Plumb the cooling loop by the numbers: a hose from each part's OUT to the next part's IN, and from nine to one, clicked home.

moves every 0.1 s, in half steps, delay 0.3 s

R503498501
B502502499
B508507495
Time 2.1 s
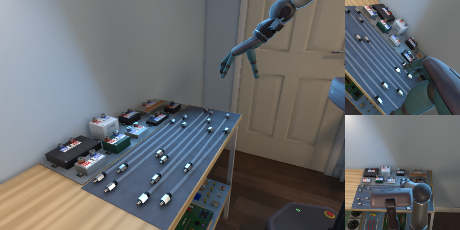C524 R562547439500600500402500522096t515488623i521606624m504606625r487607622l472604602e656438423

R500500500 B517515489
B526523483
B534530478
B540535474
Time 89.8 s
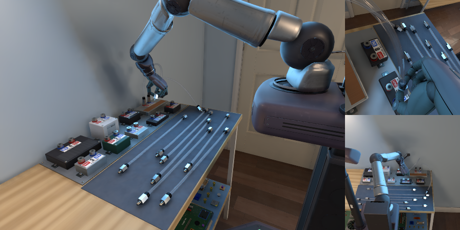C524 R479583489473594522596525511005t520532608i518560608m507545563r490542556l478542551e508485408

R571502565543478493500t501526480r500501500
R576512566543478493500
R573530566541476491500
R564546566540476493500
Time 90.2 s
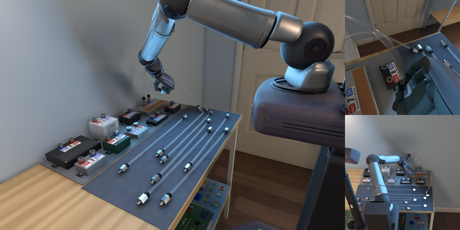C524 R488581502472586542595517528005t520532608i518560608m507545563r490542556l478542551e506487401

R545558554531480495500
R526560542521486496500
R511544523
R505524511506498500500
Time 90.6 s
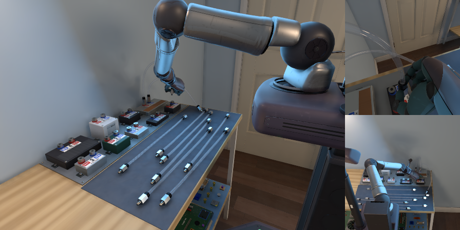C524 R499586514469576557590504544005t520532608i518560608m507545563r490543556l478542551e502498397

R503506503
hold
Rt500526480
R501500501499500499500
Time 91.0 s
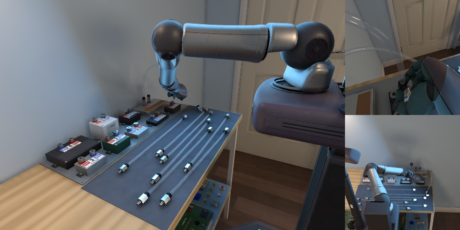C524 R501593519467572561588500548005t520532608i518560608m507545563r490543556l478542551e500511397

R497502514496500496500
R491506525495500491500
R486510535492500488500
R486512535492500488500
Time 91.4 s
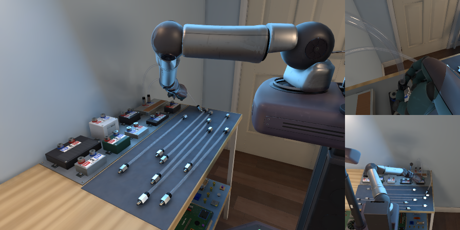C524 R501593519467572561588500548005t519532608i518560609m507545563r490543556l478542551e500512397

R492512527492500491500
R495512515
hold
hold
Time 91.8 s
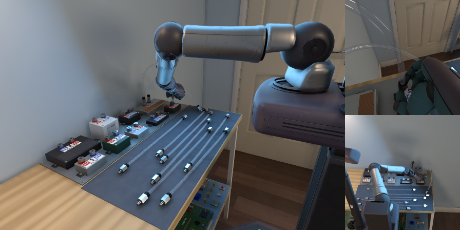C524 R499595524472577558588496548005t518532608i518560609m507545563r490543556l478542551e501513403

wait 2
R501500501
R501502501
R501508501
R503512500
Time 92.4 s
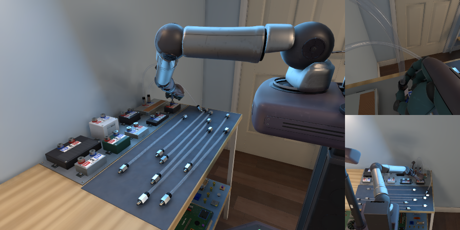C524 R498596525473578557588496548005t518532608i518560609m507545563r490543556l478542551e501513406

R503512500
hold
hold
hold
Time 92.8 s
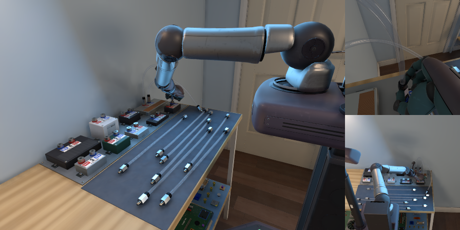C524 R498598525473578557588496548005t518532608i518560609m507545563r490543556l478542551e501515407

R503508500
R501514499
R501518499
R500518500
R501516501
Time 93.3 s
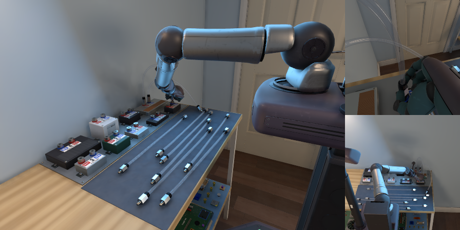C524 R498598525473578557588496548005t519532608i518560609m507545563r490543556l478542551e501515407

hold
hold
hold
hold
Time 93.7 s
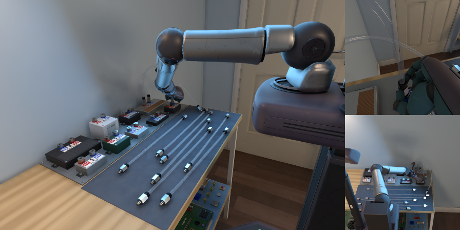C524 R498599526473578557588496548005t519533607i518561609m507545563r490543556l478542551e501516407

hold
hold
Rt499525480
hold
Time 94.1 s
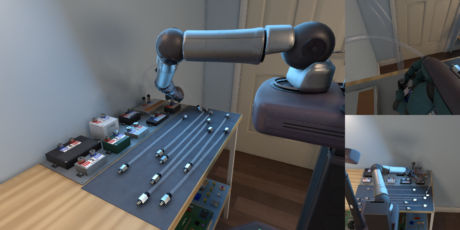C524 R498600526473578557588496548005t519533607i518561609m507545563r490543556l478542551e501517407

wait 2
R503504500t499515491i503485492
R504498499t501500500i500499500
R503496500t500498500i500502500
R503494500t500495500i499504500
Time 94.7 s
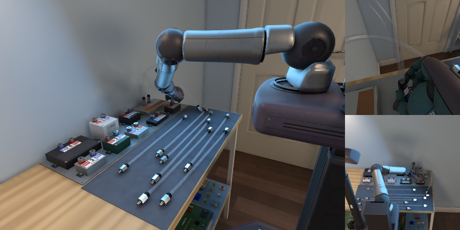C524 R498600526473578557588496548005t519533607i518561609m507545563r490543556l478542551e501517407

R501482501497502500500t499493499i499508499m500499503r500499502l500499501
R501468501493504501500t498494499i499506499m500499506r500500504l501497503
R500458503490506501500t498498499i499503499m500500507r500499505l501498506
R500458503489506502500t499501500m500500506r500497505l501499504
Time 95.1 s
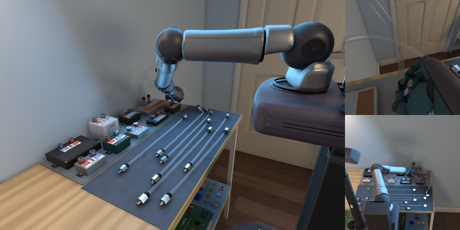C524 R498600526473578557588496548009t519530608i518563609m507545563r490543556l478542551e501516407

R501470501i500499500m500500505r500497504l500500502
Rm500500504r500498503l500500502
Rt500501500r500500502
Rr500500502
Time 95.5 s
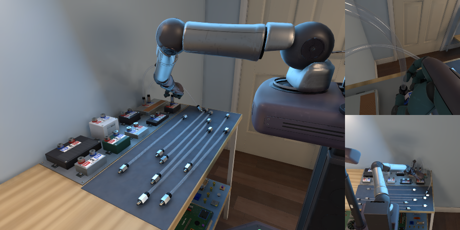C524 R498594526474580554589499545016t518525607i517568608m507544570r490542561l478540556e502509409

Rl500500502
Rt500505500i501495500r500500502l501499502
R500498500
R500496500501498501500i501495500
Ri500495500
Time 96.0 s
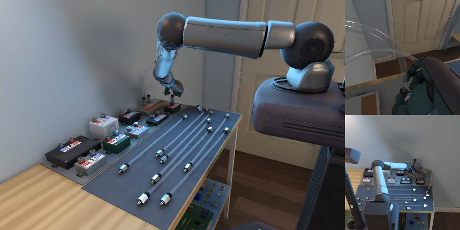C524 R498592526474581552590500545014t518527607i517567608m507544574r490540565l478540558e503506410

Rt500501500i500495500
Rt500502500i501495500
Rt500503500i501495500
R501502499t500504500i501495500
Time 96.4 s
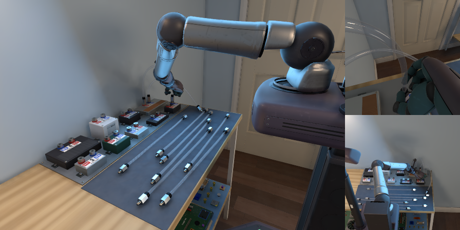C524 R498592526473581553589500545006t518532607i518561608m507544574r490540566l479539559e503506410

R503504497t500504499i500494499
R503510497t500501499i500499499
R501516499t501510494i502489493m500500499r500501498l500500499
R500520500t502520487i504481486m500500497r500500497l500500498
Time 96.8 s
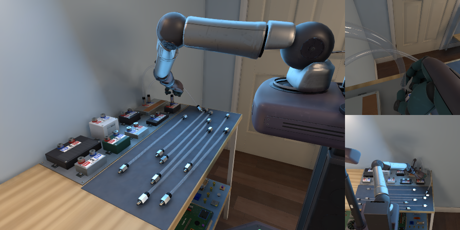C524 R498592526473581553589500545002t518534607i519557609m507544574r490540566l479539559e503506410

R500524500t503526482i506476481l501500497
R500526500t503525484i506476483m500500497r500500497
R501528499i505476484m500500497r500500497l501501497
R501532499t502524487i505476486m500500497r500500497
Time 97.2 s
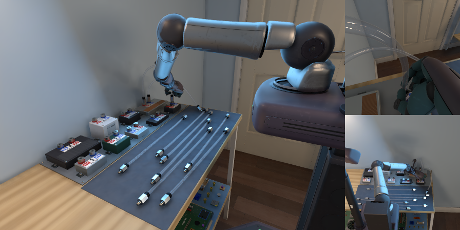C524 R497593526473581553589500545000t519535604i519555606m507544572r490540564l479539558e502507410

R501534499m500500497r500500497l500500498
R500532500m500500497r500500497l500500498
Rm500500497l500500498
Rt502523487i505476486m500500497r500501498l500501498
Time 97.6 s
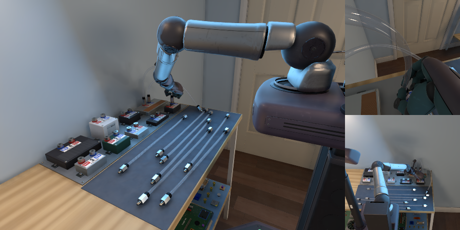C524 R497595526473581553589500545000t519536603i519556605m507544568r490540561l479540555e502509410

Rm500500497r500501498
Rm500501498l500501499
R499524499t502523488r500501499l500501499
R500518497
R500512497r499501499l500501499
R500504497r499501499
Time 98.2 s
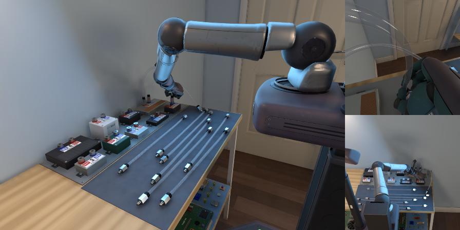C524 R497595526473580553589500545000t519536602i519556604m507545563r490541557l478541552e502510410

R500498497r500502499
R500494497i505476485
R500492497t502524485
R500492497
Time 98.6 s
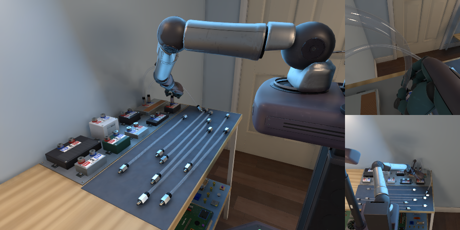C524 R497594526473581553589500545000t519536604i519556606m507545563r490542556l478542551e502509410

Rt503524484i506476482
R501496499i506475482
Rt503525483
hold
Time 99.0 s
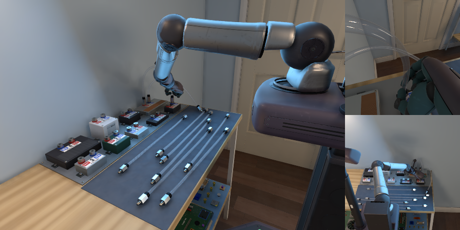C524 R498593525473581552589500545000t518536605i519556607m507545563r490543556l478542551e502508410

Rt503524483
Rt502517489i504483488m500499502r499499502l500499501
Rt500503498i501499497m500499506r500499504l501498505
Rt499491502i499511500m499499510r500497507l500499506
Rt499488502i498513500m499500509r500498508l501498507
Rt499488502i498512500r500499505
Rt499495499i499505500m500500502r500500502
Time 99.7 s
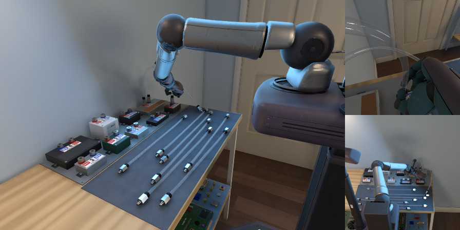C524 R498593525473581553589500545000t518536606i519557608m507544565r490542558l478541552e502507409

Rt500500499i500500501r500500501l500500501
R503498497i500498500r500500501
R510490485
R521482470497500500500
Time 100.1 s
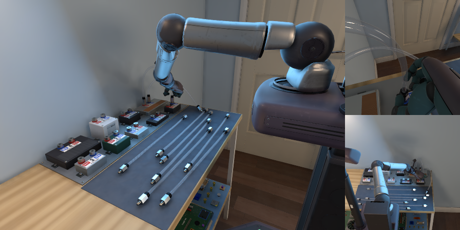C524 R497593525473581553589500545018t517524607i517570608m506544574r490540565l479539559e502507409

R538476462489496494500
R552480465476490489500
R562490478467488482500
R567500489462486480500
R565506496461486479500
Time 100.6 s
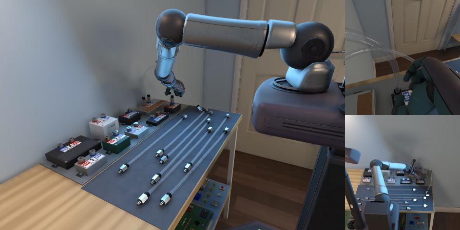C524 R500591521474582551589500546016t517525607i517569608m506543574r490540566l478539559e502503406

R561506498460486480500
R560506496460486480500
R558504495460486480500
R557500491461486479500
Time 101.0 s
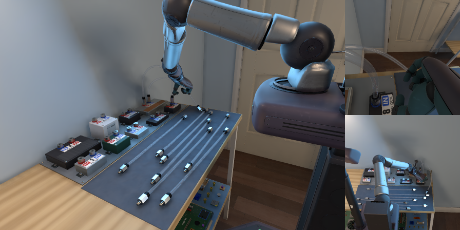C524 R511590518480593532585501552016t517525607i517569608m506543574r490540566l478539559e508490414

R556498489461486479500
R557498488460486480500
R558498489460488480500
R563502488460488480500
